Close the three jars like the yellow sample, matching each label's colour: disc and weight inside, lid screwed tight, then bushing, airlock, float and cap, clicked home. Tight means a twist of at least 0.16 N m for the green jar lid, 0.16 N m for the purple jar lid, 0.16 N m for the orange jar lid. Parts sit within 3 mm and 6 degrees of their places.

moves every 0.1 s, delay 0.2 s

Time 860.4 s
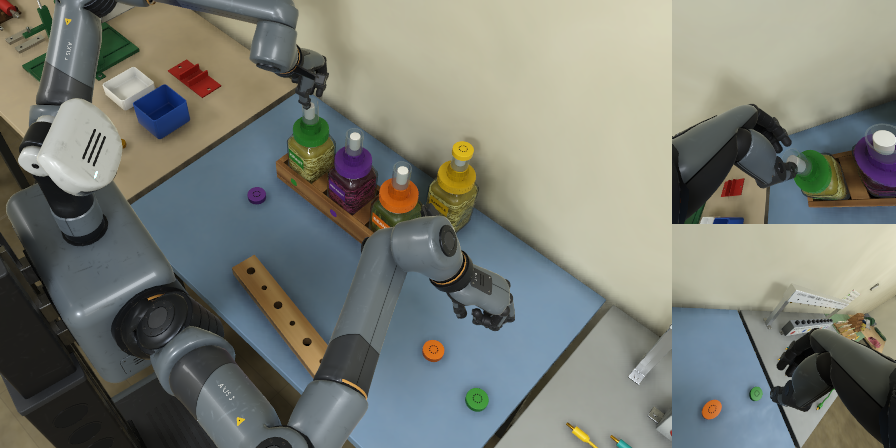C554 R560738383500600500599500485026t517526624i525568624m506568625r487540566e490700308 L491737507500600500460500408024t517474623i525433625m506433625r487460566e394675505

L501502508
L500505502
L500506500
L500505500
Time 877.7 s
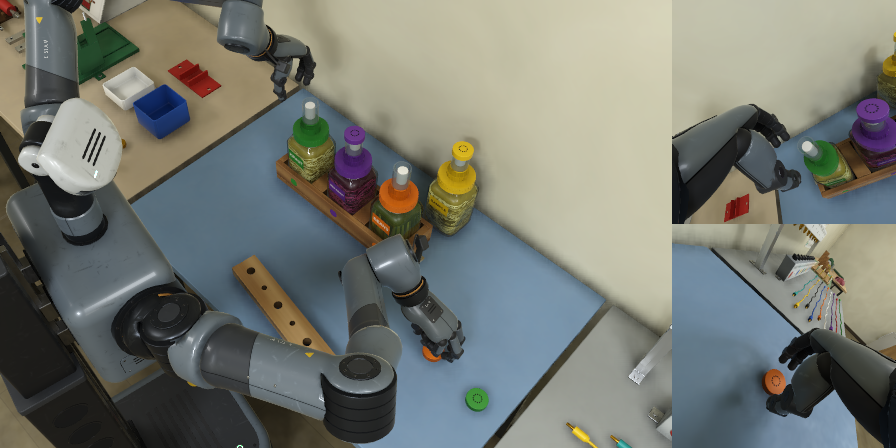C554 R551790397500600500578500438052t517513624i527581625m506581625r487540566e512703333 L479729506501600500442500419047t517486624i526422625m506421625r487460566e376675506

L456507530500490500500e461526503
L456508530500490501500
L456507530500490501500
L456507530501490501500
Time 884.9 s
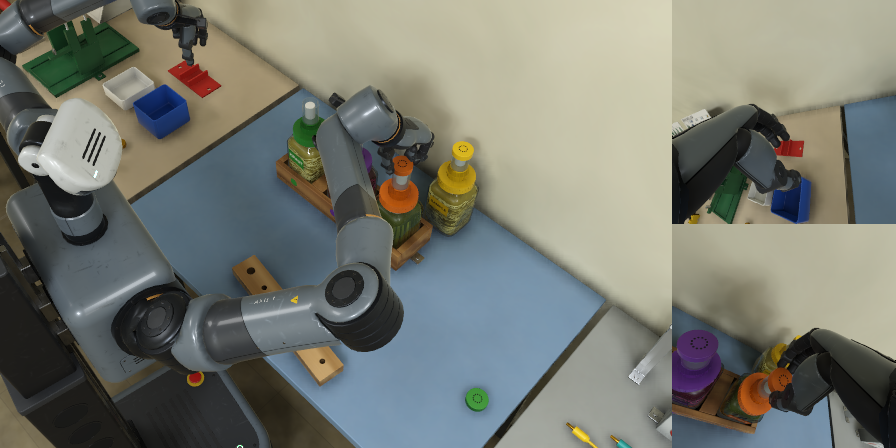C554 R534737463500600500580500559036t516519624i526570624m506572625r486543557e512687356 L426738542500600500485500401047t517486624i526422625m506421625r487460566e336711502

R499503500
R499504500
R500503500
R500502500
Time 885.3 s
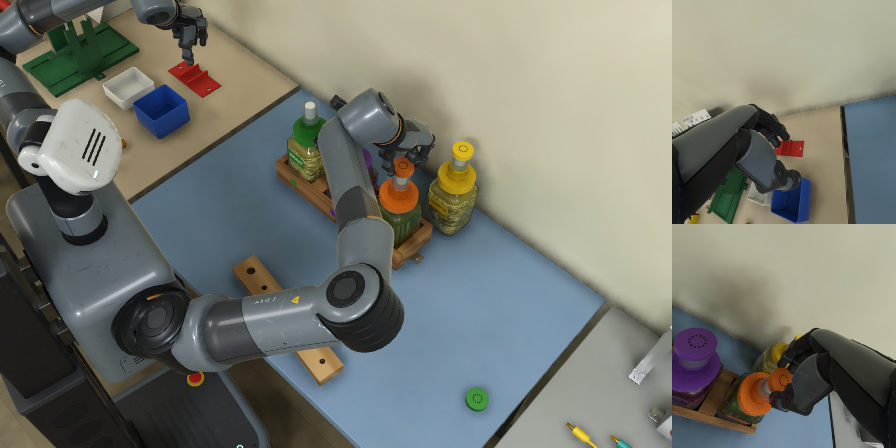C554 R534738463500600500580500559036t516519624i526570624m506572625r486543557e512687356 L426738542500600500485500401047t517486624i526422625m506421625r487460566e336711502

hold
hold
Rt501506499i500498500m500497499
R500500500500499500500t500502500i500499500m500499500
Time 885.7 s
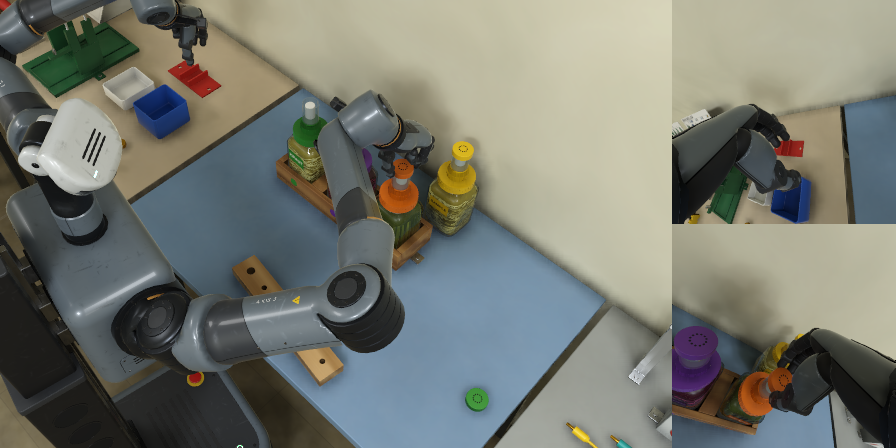C554 R534739463500600500580500559036t516519624i526570624m506572625r486543557e512688356 L426738542500600500485500401047t517486624i526422625m506421625r487460566e336711502

Rt500499500i500501500m500501500
Rt500499500i500501500m500501500
Rt500498500i500502500m500502500
R500499500t500498500i500503500m500503500
R500493500t500495500i501505500m500506500r500499501
R501487500t501497500i500505500m500504500r500499505
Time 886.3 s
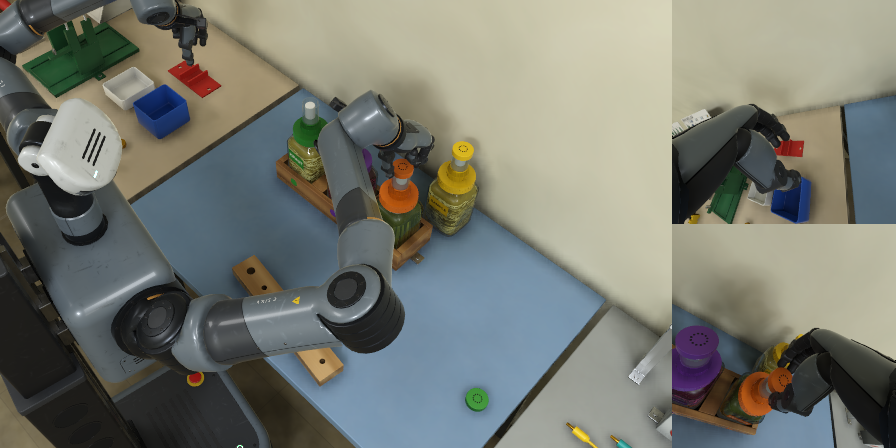C554 R534739463500600500580500560039t516517624i526572624m506574625r486543557e512688356 L426738542500600500485500401047t517486624i526422625m506421625r487460566e336711502

R510489505t501499500r500498506
R519496510i500502500r500498506
R519501510r500499505
R513502507
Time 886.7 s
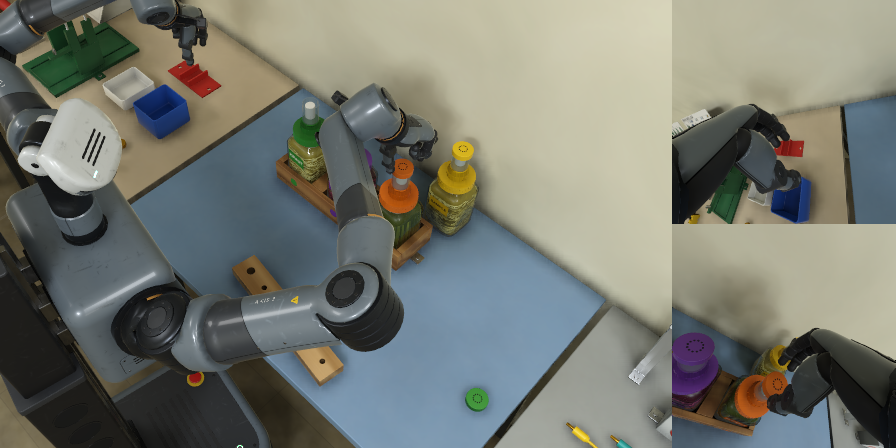C554 R536735464501600500580500560048t516514624i526577624m506579625r487541561e512687357 L426738542500600500485500401047t517486624i526422625m506421625r487460566e336711503

R506503503500501500500r500500502
R501505500
R500509499
R500515499e501502499
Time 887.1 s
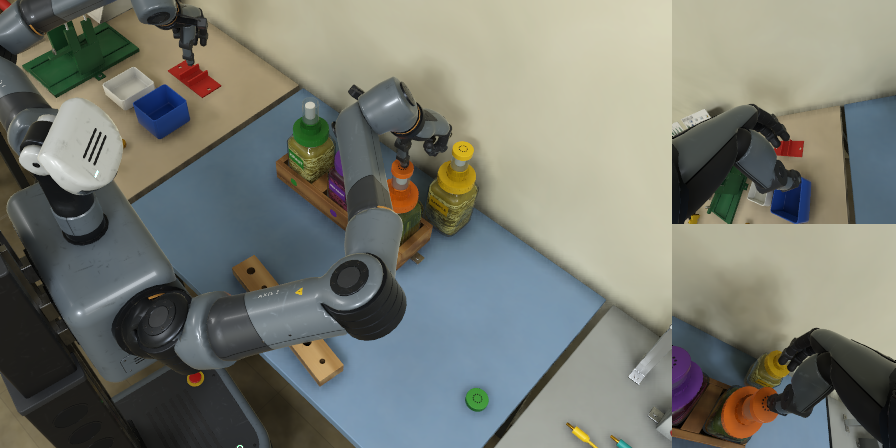C554 R542736467500600499580500560048t516514624i526578624m506579625r487540566e513688361 L426738542500600500485500401047t517486624i526422625m506421625r487460566e336711502

R501520499e501502499
R501523500t501500500
R502524500
R503522499
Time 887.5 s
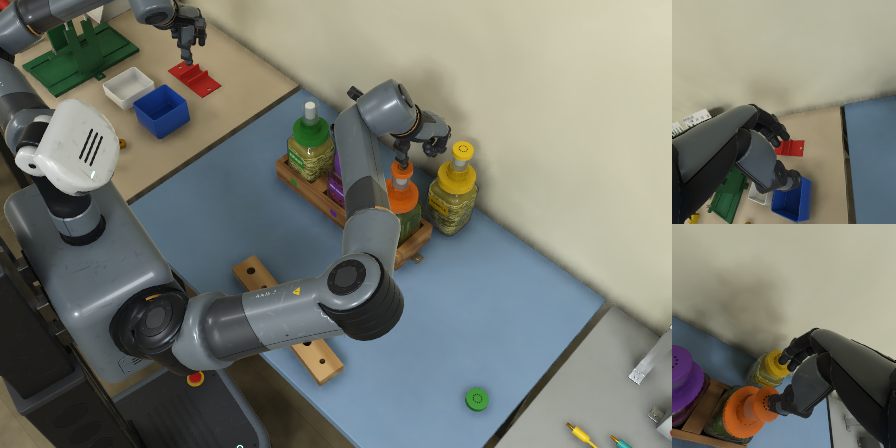C554 R542737467500600500580500560047t516515623i526578624m506579625r487540566e513688361 L425738541500600500485500401047t517486624i526422625m506421625r487460566e335711502

R503515499
R503508499500500499500t503499502
R502501500
R500496499
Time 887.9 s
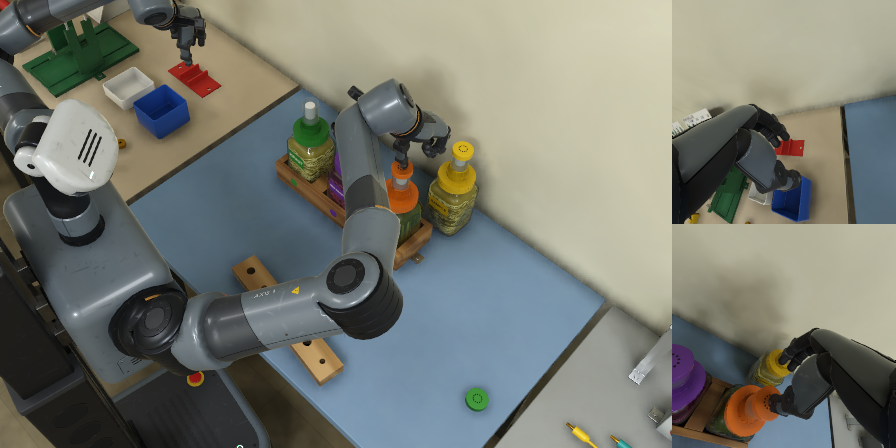C554 R542737467499600499580501560046t516516622i526578624m506579625r487540566e513688362 L425738541500600500485500401047t517486624i526422625m506421625r487460566e335711502

R492495495
R485496492
R482499490t499500499
R484501491t499503499i500498500m500496499
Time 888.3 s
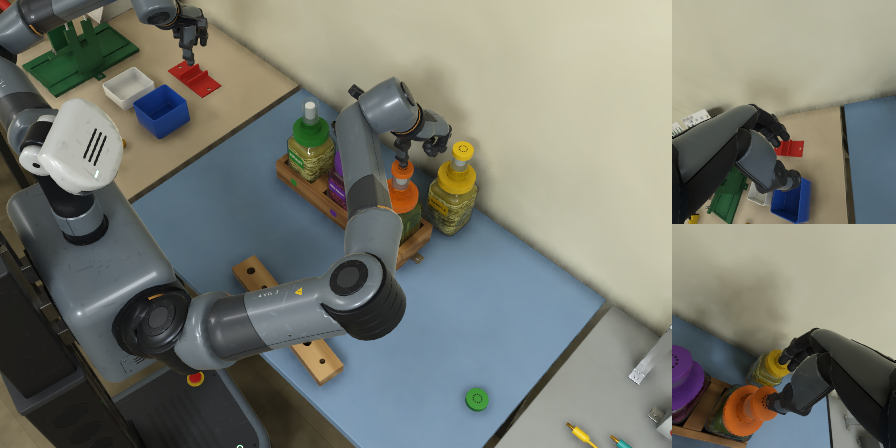C554 R541736466499600499580501560047t518515624i526578624m506579625r487540566e512688360 L426738542500600500485500401047t517486624i526422625m506421625r487460566e336711503

R490506495t499505499i500495500m500494499
R496510499t499505500m500495500e499499499
R500510500t500504500i500496500m500495500
R500505500t500503500i500496500m500496500
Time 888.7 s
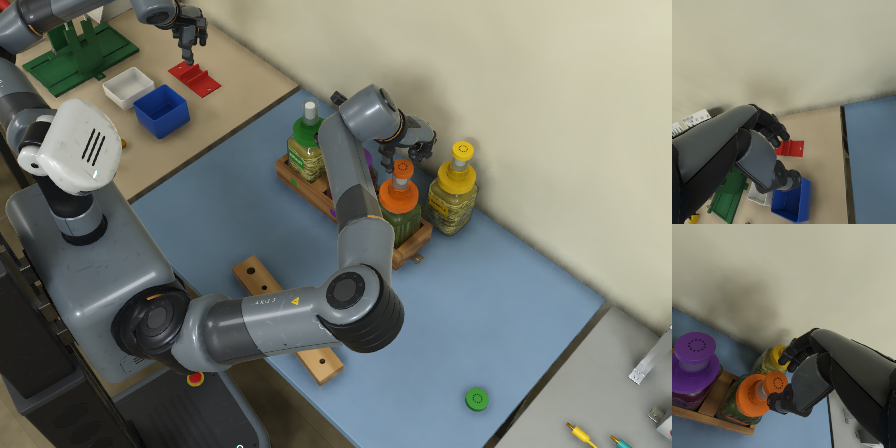C554 R534736463500600500580500560042t517517623i526576624m506575624r487540566e512687356 L426738542500600500485500401047t517486624i526422625m506421625r487460566e336711502

R500503500t500499500i500496500m500501500
Ri500496500m500501500
Rt500503500i500500499m500498500
Rt501508499i500499500m500495499r500500498
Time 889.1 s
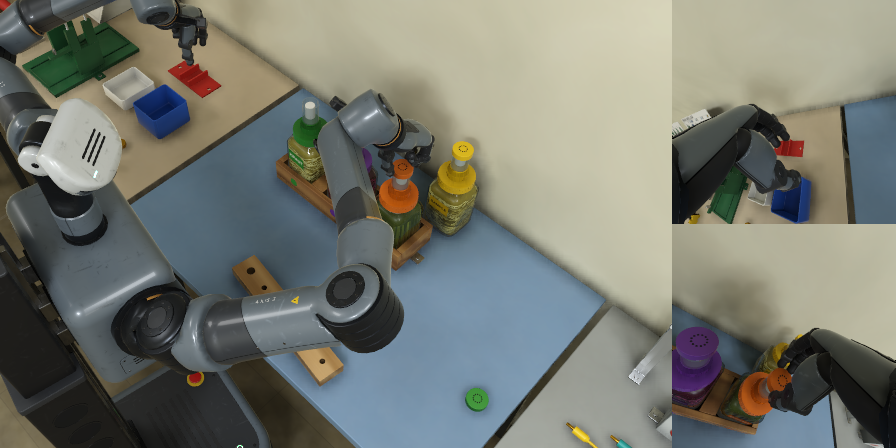C554 R534739463500600500580500560037t517519624i526571625m506573625r487540566e512687356 L426738542500600500485500401047t517486624i526422625m506421625r487460566e336711503

R500499499t500506499i500501500m500497499r500500497
R500497499i500499500
Rm500497499r500500497
Ri500497500m500496499r500500497
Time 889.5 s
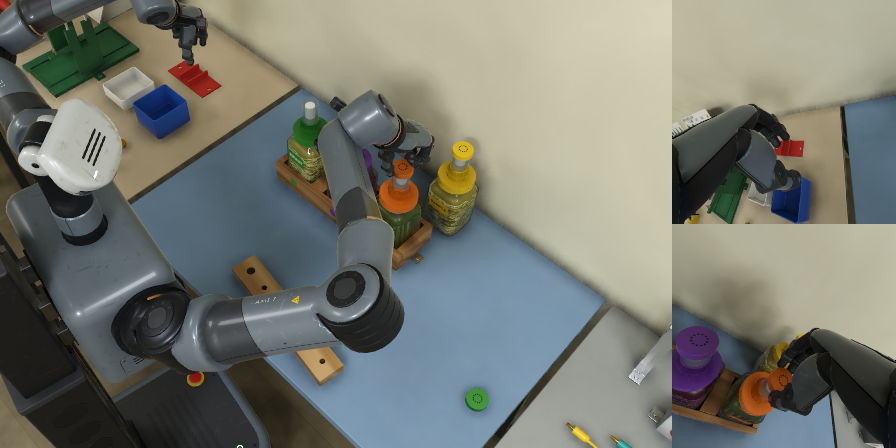C554 R534739463500600500580500560036t517520623i526572625m506573625r487540565e512687356 L426738542500600500485500401047t517486624i526422625m506421625r487460566e336711503

R500498500t500506499
Rm500496499r500501498
Rt500505499
Rt500502500i500499500m500499500r500499500
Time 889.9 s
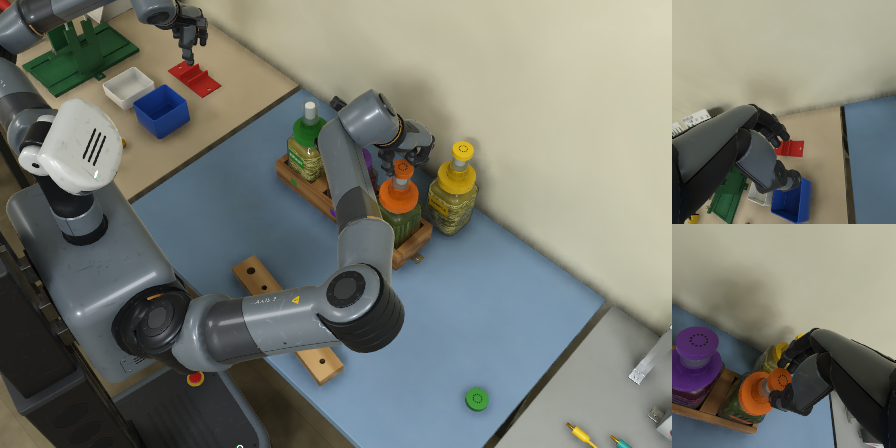C554 R534739463500600500580500560036t517520623i526571625m506573625r487540561e512687356 L426738542500600500485500401047t517486624i526422625m506421625r487460566e336711503

Rt500499500i500501500m500501500r500499501
Rt500498500i500502500m500502500
Rt500498500i500503500m500502500
Rt500497500i500503500m500503500
R500499500t500497500i501506500m500504500r500500503
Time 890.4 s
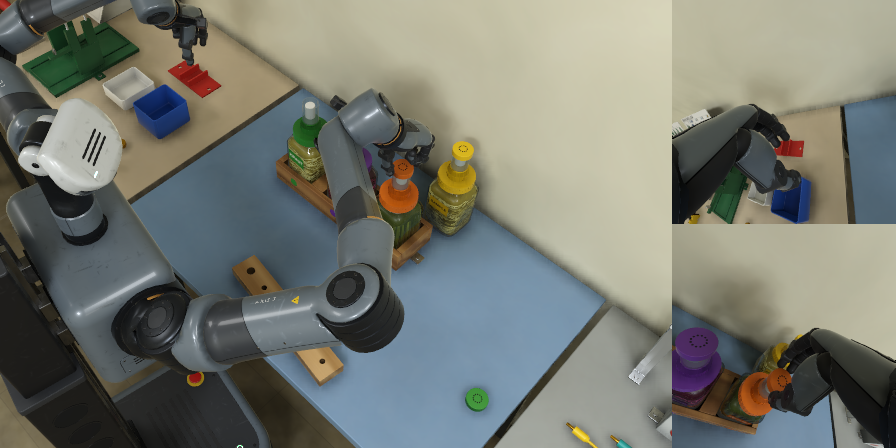C554 R534738463500600500580500560038t517519623i526572625m506574625r487540561e512687356 L426738542500600500485500401047t517486624i526422625m506421625r487460566e336711503

R500492499500502500500r500500504
R501484496500505500500i500502500m500501500r500500504
R504483487500510500500t500497500i500503500m500503500r500500503
R508488477500514500500t500497500
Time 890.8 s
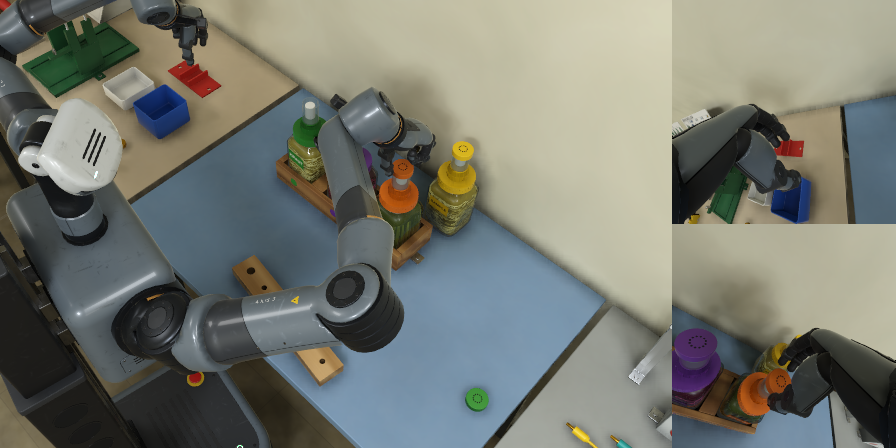C554 R535736463500600500582500558047t517516623i526579625m506579625r487540564e511686356 L426738542500600500485500401047t517486624i526422625m506421625r487460566e336711503

R513498465500515500500
R517508456499515500500e495503470
R519516452499515500500e495506468
R518519453500515500500e495509469
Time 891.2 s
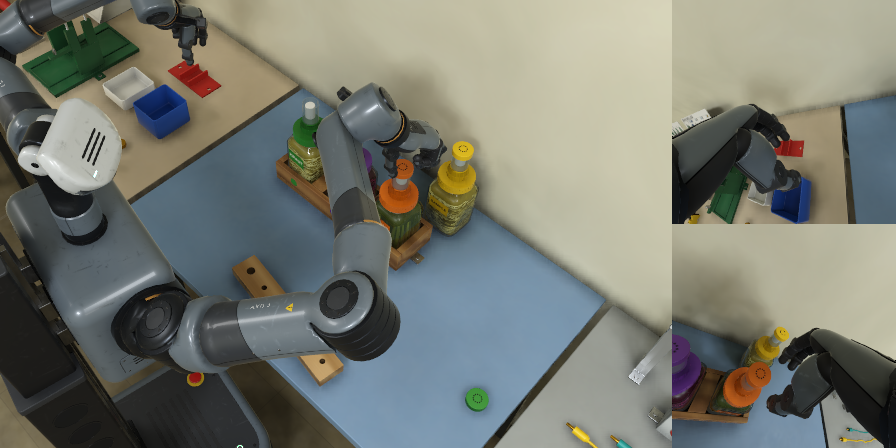C554 R538732453500600500590500543051t517513623i527581625m506581625r487540566e510686350 L426738542500600500485500401047t517486624i526422625m506421625r487460566e336711502

R517523455500515500500e494511471
R517525456499515500500
R517526456499515500500
R517527457499515500500
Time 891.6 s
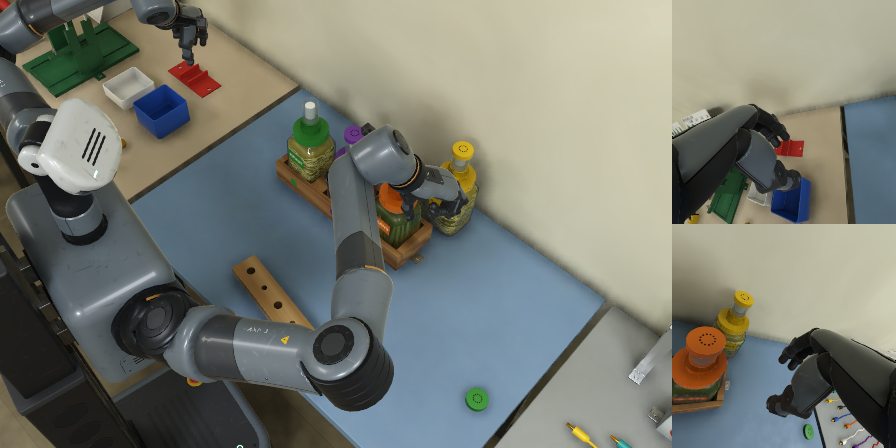C554 R546740433500600501598500521052t517513623i527581625m506581625r487540566e508689336 L426738542500600500485500401047t517486624i526422625m506421625r487460566e336711502

R516529457499515500500
R516529458500515500500
R516530459500515500500
R515531460500515500500
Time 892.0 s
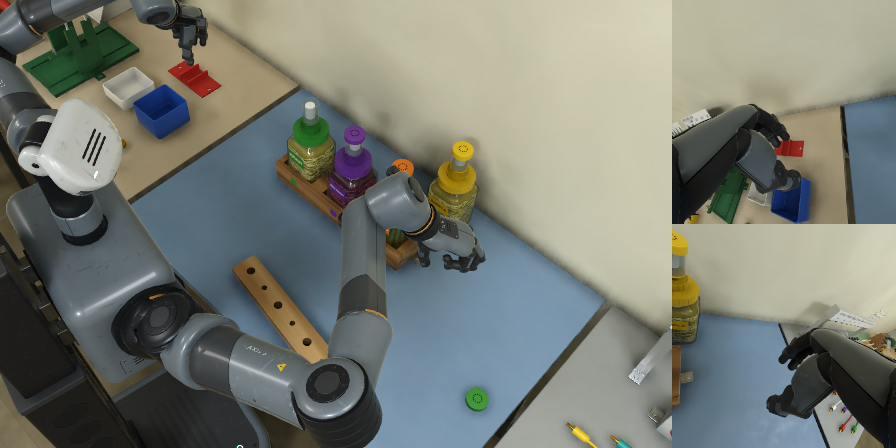C554 R553752414500600500600500498052t517513623i527581625m506581625r487540566e505695326 L426738542500600500485500401047t517486624i526422625m506421625r487460566e336711502

R515533461499515500500
R515533462499515500500
R514534462500515499500
R514535463500515499500
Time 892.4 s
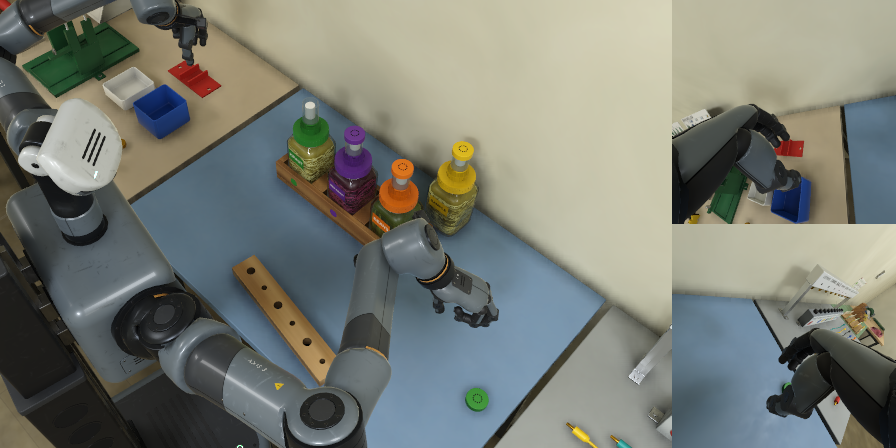C554 R560766396499600500597501476052t517513623i527581625m506581625r487540566e502700319 L426738542500600500485500401047t517486624i526422625m506421625r487460566e336711502

R513535466500515500500e501503500
R512533469500515500500
R509526477499515499500
R505519484499514500500
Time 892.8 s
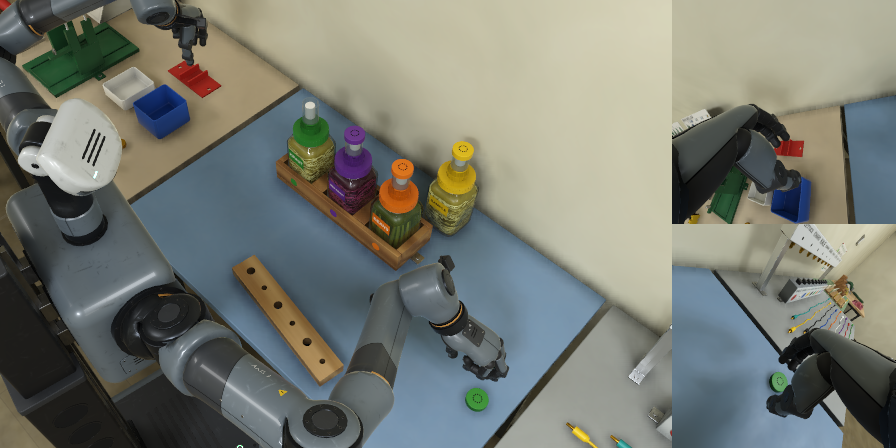C554 R567783379499600500587501451052t517513623i527581625m506581625r487540566e501703317 L426738542500600500485500401047t517486624i526422625m506421625r487460566e336711502

R503509492500508500500
hold
hold
hold
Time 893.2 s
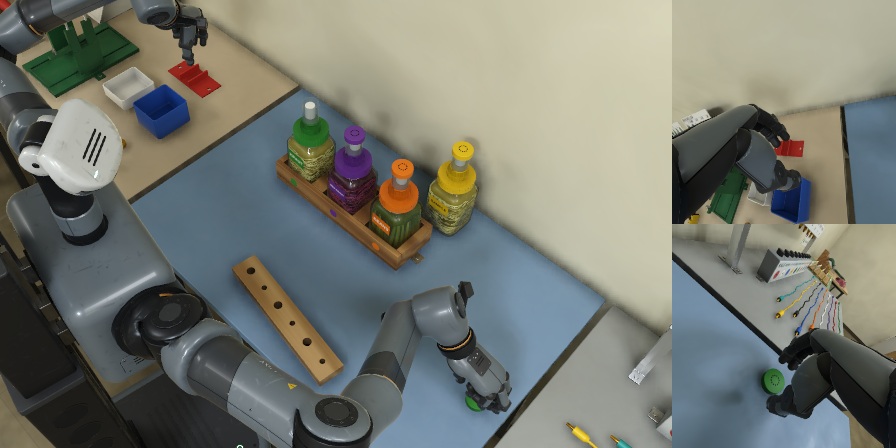C554 R569790373499600500579500438052t517513623i527581625m506581625r487540566e503704319 L426738542500600500485500401047t517486624i526422625m506421625r487460566e336711502

R500500500
hold
R501504499
R504510498
R504514498t500503500i500499500m500499500
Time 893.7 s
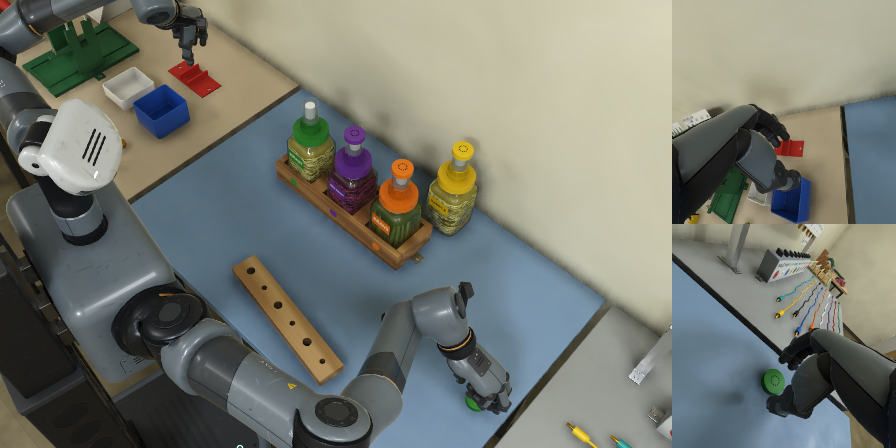C554 R569790373500600500579500438052t517513623i527581625m506581625r487540566e503704319 L426738542500600500485500401047t517486624i526422625m506421625r487460566e336711502

R503515498t500507500i500497500m500497500r500500499
R501511499t500505500i500495500m500495500r500500501
R500506499t500504500i500495500m500495500r500500501
Rt500503500i499495500m500494500
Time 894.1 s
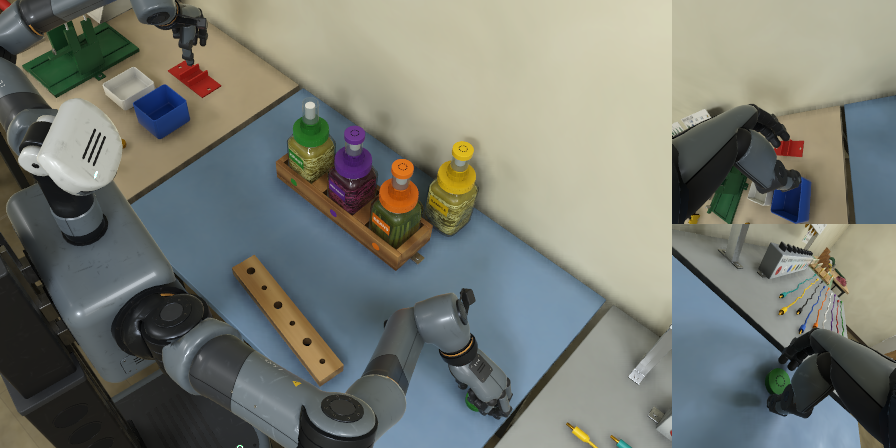C554 R571795372500600500579500438048t517515623i527580625m506580625r487540566e505705321 L426738542500600500485500401047t517486624i526422625m506421625r487460566e336711502

Rt500503500i499494500m500494500
Rt500503500i499494500m500494500
Rt500499500i499494500m500500499
Rt500501500i500498499m500498499
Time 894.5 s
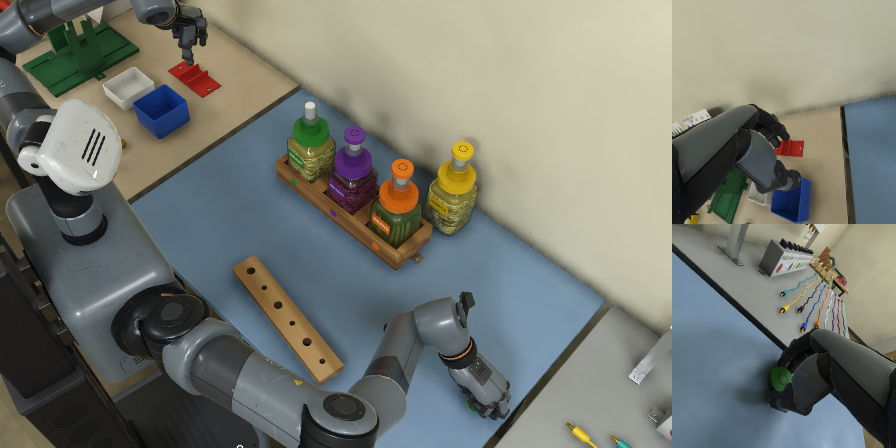C554 R571796372500600500579500438038t517519624i526574625m506574625r487540567e505706321 L426738542500600500485500401047t517486624i526422625m506421625r487460566e336711503

Rt500505499i500498499m500497499r500500499
Rt501511498i500497499m500495499r500500497
R500499501t501512498i500495499m500495499
R500498500r500500497
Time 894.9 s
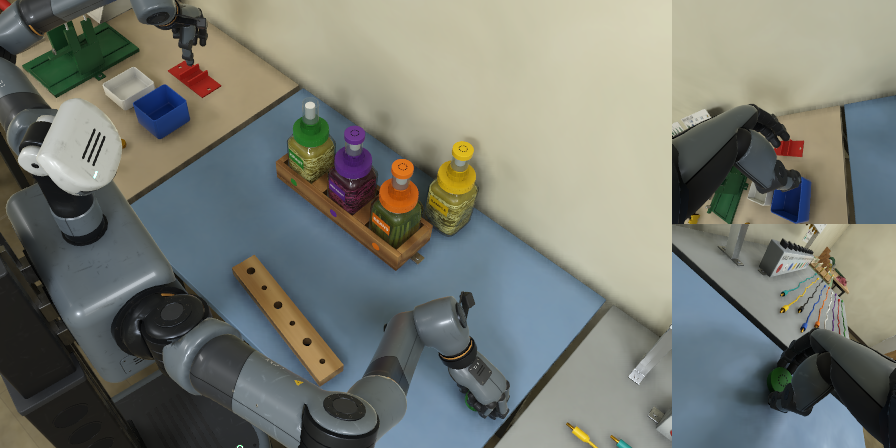C554 R571797372500600500579500438037t517518624i526571625m506572624r487540567e505706321 L426738542500600500485500401047t517486624i526422625m506421625r487460566e336711503

R500497500m500494498r500500497
R500493501r500500497
R499488502500498500500r500500497
R496482506500496500500
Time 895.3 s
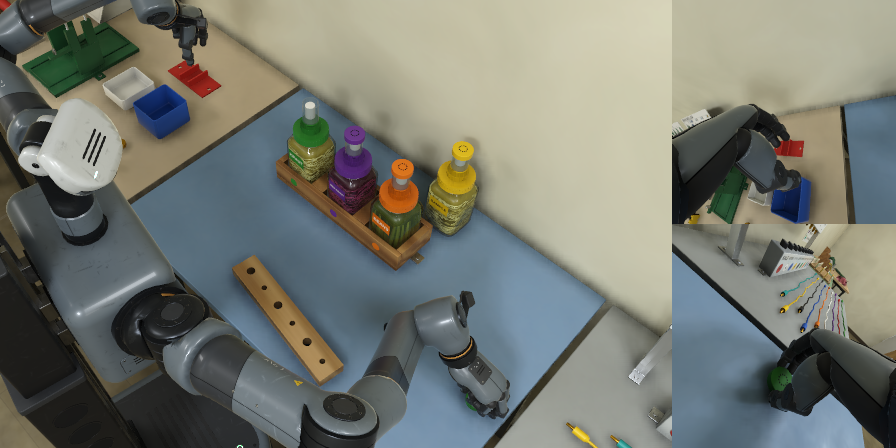C554 R571796372500600500579500438035t517520623i526571624m506572625r487540563e505706321 L426738542500600500485500401047t517486624i526422625m506421625r487460566e336711502

R492478513500494500500r500500497
R491481514500494500500
R495490507
Rr500501499
